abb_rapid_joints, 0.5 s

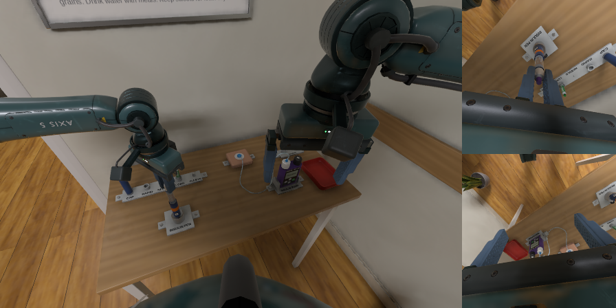R joints 106 39 -82 122 -70 98 -94, 334 -113 301, 0 0 -100, 0 100 0, 110. L joints 97 47 -100 115 -89 83 -143, 408 170 169, 2 -1 -100, 52 85 0, 15. Torso joints 411. Base. Camera 112 3 546, 74 2 -67, 3 -100 0
T_ROB_R: MoveAbsJ [106.4,38.7,-82.4,122.2,-69.5,97.8,-94.2], vmax, fine, tool0;
T_ROB_R: g_MoveTo 110.0;
T_ROB_L: MoveAbsJ [96.6,46.8,-99.7,115.5,-88.6,82.8,-143.3], vmax, fine, tool0;
T_ROB_L: g_MoveTo 14.8;
Set_torso [411.3];
Set_base [0.0,0.0,0.0];

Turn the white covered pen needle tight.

T_ROB_R: MoveAbsJ [106.5,38.7,-82.3,122.1,-69.3,97.9,-94.2], vmax, fine, tool0;
T_ROB_L: MoveAbsJ [97.2,46.7,-100.4,115.4,-88.1,82.5,-165.1], vmax, fine, tool0;
T_ROB_L: g_MoveTo 30.1;
Set_torso [410.3];
Set_base [-0.1,0.1,0.0];
